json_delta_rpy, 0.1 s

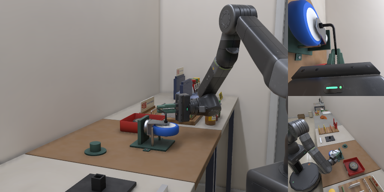R 631 126 128, 19 98 0, 0 0 100, 6. Base. Camera -367 689 375, 88 -43 -17, -44 -90 -1

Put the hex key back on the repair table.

{"arm": {"position": {"x": 0.1, "y": -1.6, "z": 0.4}, "rotation": {"roll": 0.0, "pitch": 0.1, "yaw": -1.0}, "grip": 0.00}}
